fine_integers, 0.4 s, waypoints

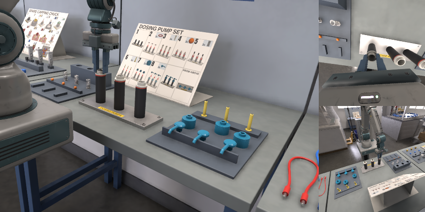R 415 38 124, 0 0 -100, 24 -97 0, 24. Base. Camera -199 -610 339, 78 51 -36, 57 -82 8
41475,3809,12380,31188,3750,-13,2443,0,0,0

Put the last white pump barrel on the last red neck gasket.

41384,3813,12246,31252,3759,-107,3560,0,-4,5
